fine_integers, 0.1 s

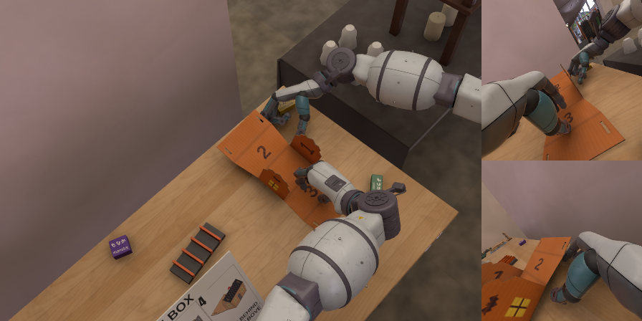R 865 -406 19, -15 83 -53, 98 18 0, 49, tips 21 11 153, 22 106 155, 8 54 93. L 705 -292 38, 37 -10 -92, -89 24 -39, 32, tips 21 -24 155, 30 -76 155, 6 -77 154. Base. Camera 478 259 1192, 32 -40 -86, -85 -51 -8
86524,-40594,1894,-14407,-17186,-7959,4907,2128,1056,15296,2174,10572,15466,832,5435,9287,70479,-29202,3810,-17482,22690,-4543,3191,2062,-2419,15538,2972,-7620,15479,592,-7680,15435,0,0,0

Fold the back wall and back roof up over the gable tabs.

86475,-40585,1957,-14408,-17192,-7965,4881,2187,1090,15277,2177,10576,15464,828,5425,9339,70770,-29201,5539,-17336,22340,-4833,2851,2162,-3019,15538,2972,-7420,15479,592,-7580,15435,-27,-16,2
